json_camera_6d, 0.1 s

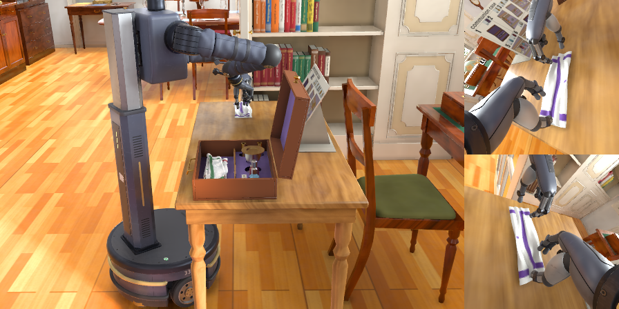R 47 -242 2344, 2 92 39, 62 -32 72, 46, tips 15 16 124, 24 77 125, 6 77 125, -10 40 66, -21 39 59. L 45 -307 2495, 2 92 39, -61 -29 74, 45, tips 15 -17 125, 24 -77 125, 6 -77 125, -10 -40 66, -21 -39 59. Base. Camera 742, -2 -92 -39
{"right": {"position": [0.047, -0.242, 2.344], "rotation": [-0.787, -0.224, 0.574, 0.616, -0.320, 0.720], "gripper": 0.046, "thumb": [0.015, 0.016, 0.124], "index": [0.024, 0.077, 0.125], "middle": [0.006, 0.077, 0.125], "ring": [-0.010, 0.040, 0.066], "little": [-0.021, 0.039, 0.059]}, "left": {"position": [0.045, -0.307, 2.495], "rotation": [-0.793, 0.250, -0.556, -0.609, -0.295, 0.736], "gripper": 0.045, "thumb": [0.015, -0.017, 0.125], "index": [0.024, -0.077, 0.125], "middle": [0.006, -0.077, 0.125], "ring": [-0.010, -0.040, 0.066], "little": [-0.021, -0.039, 0.059]}, "base": [0.000, 0.000, 0.000]}

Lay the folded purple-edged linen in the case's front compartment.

{"right": {"position": [0.048, -0.242, 2.345], "rotation": [-0.854, -0.186, 0.485, 0.519, -0.345, 0.782], "gripper": 0.046, "thumb": [0.015, 0.016, 0.124], "index": [0.024, 0.077, 0.125], "middle": [0.007, 0.077, 0.125], "ring": [-0.010, 0.040, 0.066], "little": [-0.021, 0.039, 0.060]}, "left": {"position": [0.045, -0.306, 2.495], "rotation": [-0.857, 0.213, -0.469, -0.514, -0.321, 0.795], "gripper": 0.045, "thumb": [0.015, -0.017, 0.125], "index": [0.024, -0.077, 0.125], "middle": [0.006, -0.077, 0.125], "ring": [-0.010, -0.040, 0.066], "little": [-0.021, -0.039, 0.058]}, "base": [0.000, 0.000, 0.000]}
